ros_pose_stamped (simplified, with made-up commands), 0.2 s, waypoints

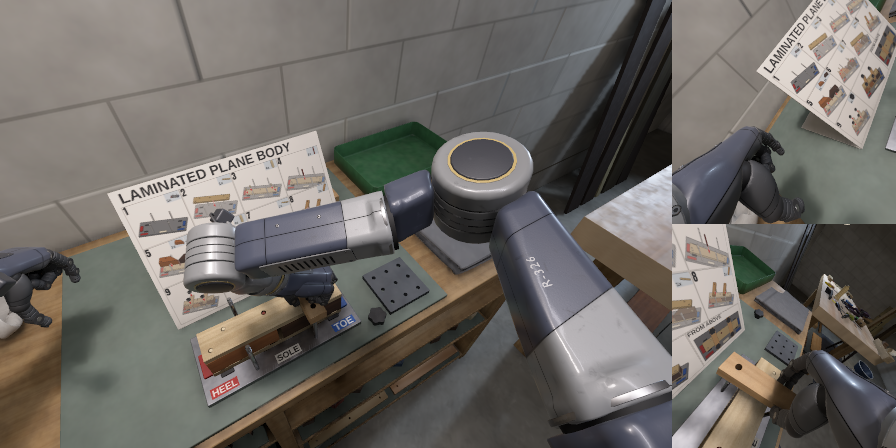R 418 53 146, 3 1 -100, 51 -86 0, 26, tips 15 26 124, 23 67 125, 7 67 125, -10 43 56, -22 42 51. L 393 459 182, 0 0 -100, -100 0 0, 44, tips 15 -6 124, 15 -87 125, 6 -44 74, -10 -40 66, -21 -39 59. Base. Head 0 46. Camera 114 3 646, 69 0 -72, 0 -100 0
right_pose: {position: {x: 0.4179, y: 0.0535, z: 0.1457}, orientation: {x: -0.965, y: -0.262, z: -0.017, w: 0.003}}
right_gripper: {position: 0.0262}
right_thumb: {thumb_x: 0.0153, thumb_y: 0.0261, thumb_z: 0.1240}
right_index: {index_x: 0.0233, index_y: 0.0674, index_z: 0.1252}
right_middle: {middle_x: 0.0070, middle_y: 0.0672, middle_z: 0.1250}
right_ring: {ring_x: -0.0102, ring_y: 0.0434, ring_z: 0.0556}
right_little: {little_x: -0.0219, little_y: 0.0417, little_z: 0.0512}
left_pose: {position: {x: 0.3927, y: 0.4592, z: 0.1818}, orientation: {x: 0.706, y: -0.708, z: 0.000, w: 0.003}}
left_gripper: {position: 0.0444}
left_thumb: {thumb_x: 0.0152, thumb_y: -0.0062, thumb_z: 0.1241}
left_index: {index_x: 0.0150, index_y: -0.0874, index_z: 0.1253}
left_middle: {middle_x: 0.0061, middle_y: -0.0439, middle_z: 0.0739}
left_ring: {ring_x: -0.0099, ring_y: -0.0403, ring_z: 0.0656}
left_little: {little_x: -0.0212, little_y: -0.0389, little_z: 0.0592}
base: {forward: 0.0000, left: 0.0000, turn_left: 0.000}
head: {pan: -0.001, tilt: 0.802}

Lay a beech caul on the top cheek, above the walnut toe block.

right_pose: {position: {x: 0.4179, y: 0.0530, z: 0.1399}, orientation: {x: -0.965, y: -0.262, z: -0.017, w: 0.002}}
right_gripper: {position: 0.0112}
right_thumb: {thumb_x: 0.0180, thumb_y: 0.0525, thumb_z: 0.1151}
right_index: {index_x: 0.0217, index_y: 0.0545, index_z: 0.1214}
right_middle: {middle_x: 0.0061, middle_y: 0.0535, middle_z: 0.1199}
right_ring: {ring_x: -0.0103, ring_y: 0.0437, ring_z: 0.0553}
right_little: {little_x: -0.0215, little_y: 0.0417, little_z: 0.0512}
left_pose: {position: {x: 0.3925, y: 0.4593, z: 0.1816}, orientation: {x: 0.706, y: -0.708, z: 0.000, w: 0.003}}
left_index: {index_x: 0.0149, index_y: -0.0874, index_z: 0.1258}
left_middle: {middle_x: 0.0061, middle_y: -0.0439, middle_z: 0.0740}
left_ring: {ring_x: -0.0100, ring_y: -0.0404, ring_z: 0.0654}
left_little: {little_x: -0.0209, little_y: -0.0389, little_z: 0.0592}
base: {forward: 0.0001, left: -0.0001, turn_left: 0.000}
